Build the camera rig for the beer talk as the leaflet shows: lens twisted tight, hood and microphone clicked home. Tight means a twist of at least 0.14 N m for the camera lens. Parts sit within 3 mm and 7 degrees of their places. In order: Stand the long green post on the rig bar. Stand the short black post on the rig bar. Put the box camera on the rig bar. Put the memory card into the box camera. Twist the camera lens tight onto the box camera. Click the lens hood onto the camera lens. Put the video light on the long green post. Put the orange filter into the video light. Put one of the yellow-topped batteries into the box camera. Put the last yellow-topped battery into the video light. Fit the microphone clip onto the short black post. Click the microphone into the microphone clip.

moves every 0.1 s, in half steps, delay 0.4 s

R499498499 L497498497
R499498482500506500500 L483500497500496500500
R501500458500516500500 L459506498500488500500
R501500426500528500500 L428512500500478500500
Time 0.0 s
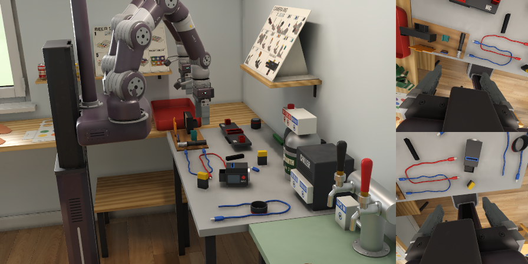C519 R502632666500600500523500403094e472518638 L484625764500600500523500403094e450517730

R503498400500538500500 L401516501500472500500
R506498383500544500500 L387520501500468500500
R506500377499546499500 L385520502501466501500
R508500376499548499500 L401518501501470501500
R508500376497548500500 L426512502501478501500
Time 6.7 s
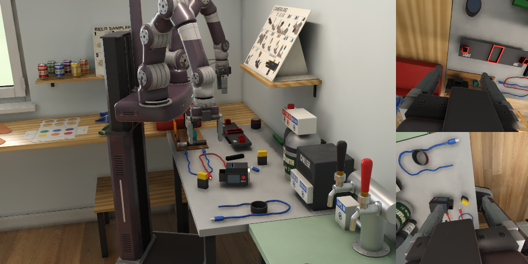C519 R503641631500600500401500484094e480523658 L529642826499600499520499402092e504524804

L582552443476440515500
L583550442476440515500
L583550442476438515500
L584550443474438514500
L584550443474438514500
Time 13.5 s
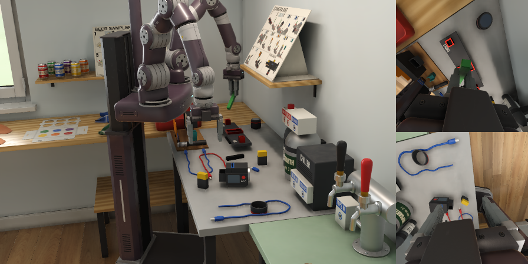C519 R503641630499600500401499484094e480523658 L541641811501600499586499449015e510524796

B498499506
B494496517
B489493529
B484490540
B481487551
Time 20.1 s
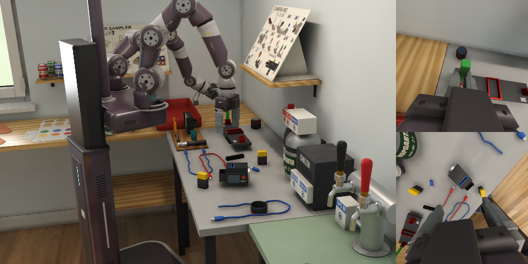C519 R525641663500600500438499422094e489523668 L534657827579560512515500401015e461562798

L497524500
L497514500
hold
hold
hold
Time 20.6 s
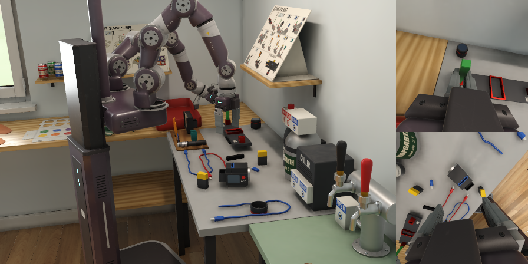C519 R525641663500600500438499422094e489523668 L534663826579560512515500401015e462567799

hold
L497500500500500500513
hold
hold
L499498499
L489490497
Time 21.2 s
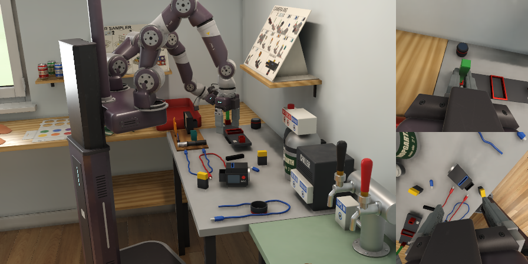C519 R525641663500600500438499422094e489523668 L534664826579560513515500401028e462568799

L472478494
L455466494
L441462491
L429458490500500500510
L418458487
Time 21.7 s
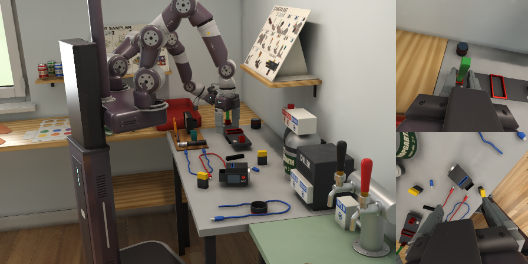C519 R525641663500600500438499422094e489523668 L531662826579560513516500401028e461565799

L421464487
L438472490
L461482494
L483492497
L494496500
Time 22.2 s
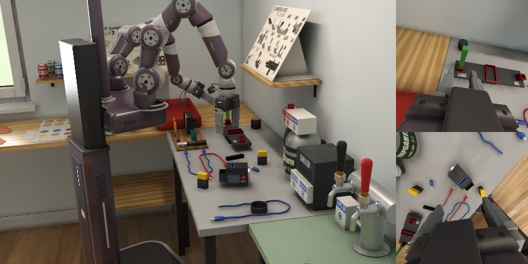C519 R525641663500600500438499422094e489523668 L513652823579560513516501401038e451552799

hold
hold
L499498499
L502502493501504501500
L513512476507514507500
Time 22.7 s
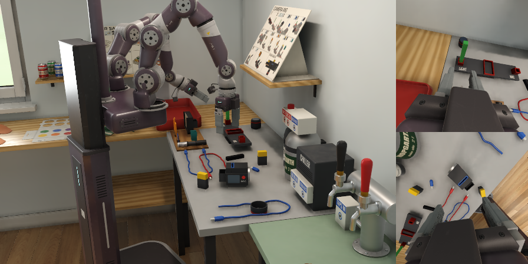C519 R525641663500600500438499422094e489523668 L508649822579560513516500401038e447549800

L528526448517530514500
L541542416527550522500
L547558388538570528500
L548566365549588531500
Re501500499 L542572348559602529500e561536411
Re503500497 L535572341567612527500e556542391
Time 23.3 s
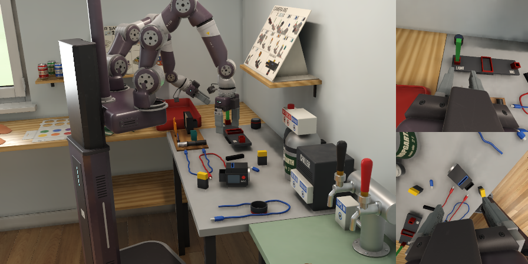C519 R525641663500600500438499422094e489523668 L512654815576565506499510400038e453551795

Re504500499 L527568341575620522500e547544379
L520558345579624518500
L517546353579622513500
L515532363576614507500
L513518376571604501500
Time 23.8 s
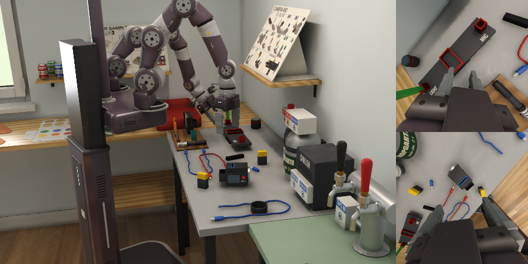C519 R525641663500600500438499422094e489523668 L525673777550586489420541455038e469562770

L510508387561590497500
Re503500497 L509498403551574495500e477530419
L506494425540556495500
L502494451526536495500
L499496476513518496500
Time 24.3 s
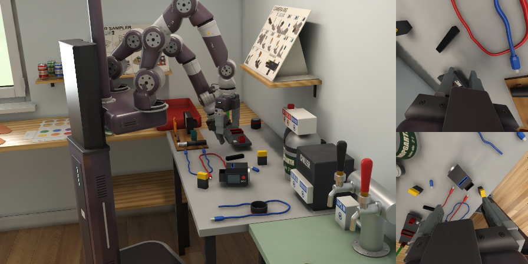C519 R525641663500600500438499422094e490523668 L530683736540591511439518577038e471572738

L499496493
L499498499
hold
hold
L503518503
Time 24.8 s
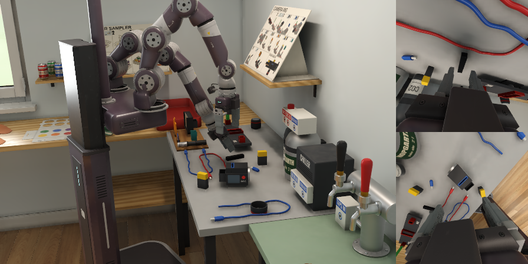C519 R525641663500600500438499422094e490523668 L531682724547586518465500594038e467575728

L508540506497502500500
L510548507
L508542506499500499494
L504528501
L501512499500500500494
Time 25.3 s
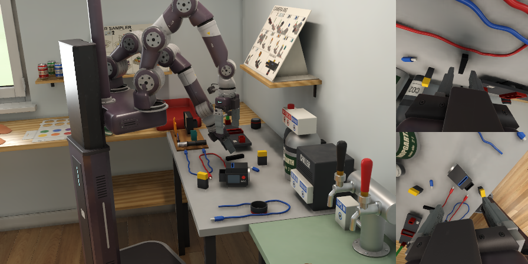C519 R525641663500600500438500422094e490523668 L532686725547587517465501594038e468579729

hold
hold
hold
L499498501500500500494
hold
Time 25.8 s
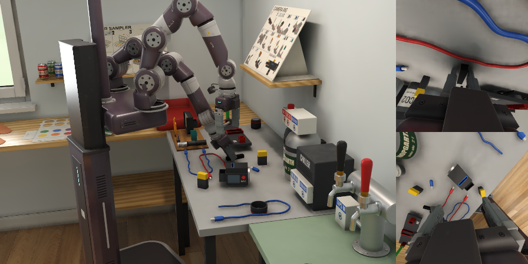C519 R525641663500600500438500422094e490523668 L534693725547587517465501594026e470586729

L497498503499500499494
L497498500
L497498500501500499494
hold
hold
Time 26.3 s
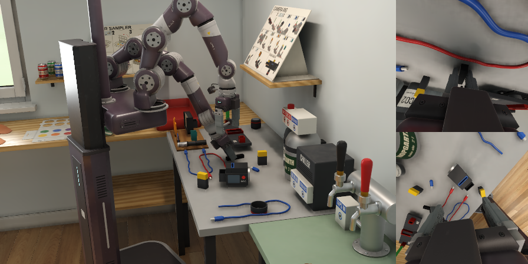C519 R525641663500600500438499422094e490523668 L534693725547587516465502594015e470586729

hold
L499478501
L496460501497498500500
L490462504490488504500
L484476507480476508500
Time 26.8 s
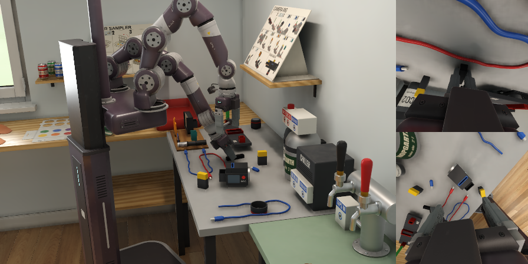C519 R525641663500600500438499422094e490523668 L534693725547586517465501594015e469586729

L480490508470464509500
L477500505463456511500
L479502501460450511500
L482498498460448508500
L487492498460448505500
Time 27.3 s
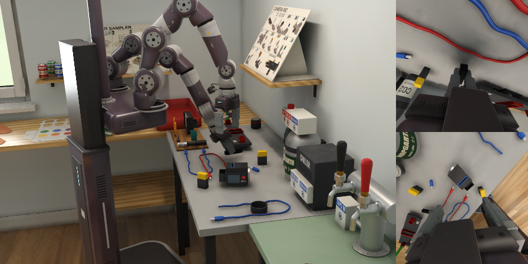C519 R525641663500600500438499422094e490523668 L531687726540591510446514583015e471577731

L492490497462450504500
L497488497462448504500
L501486496462448501500
L507484499462448498500
L513478502463448497500
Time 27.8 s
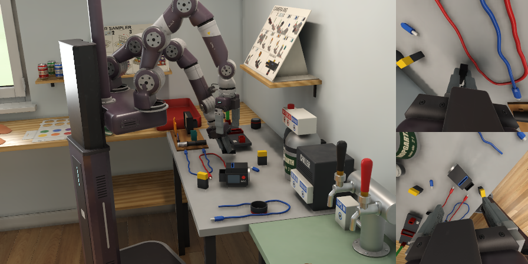C519 R525641663500600500438500422094e490523668 L528686726534594495417532545015e476571736

L514478506465446495500
L518476507465446495500
L522474512465446492500
L525470517466446491500
L525470523468446490500
